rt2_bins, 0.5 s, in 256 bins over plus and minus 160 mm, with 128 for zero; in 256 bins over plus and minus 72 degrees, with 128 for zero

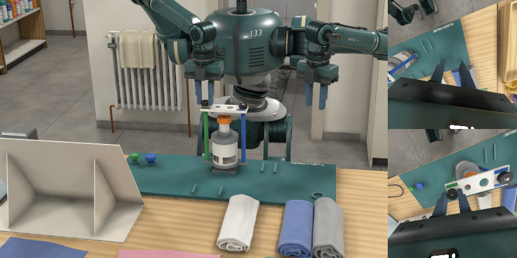R 426 -55 247, 1 0 -100, 10 100 0, 25. L 440 274 257, 0 0 -100, 52 85 0, 34. Base. Camera 2061 303 886, -89 -22 -40, -22 98 -4

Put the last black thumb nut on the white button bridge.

0 128 128 129 129 129 26 255 128 128 128 128 128 128 177 128 128 128
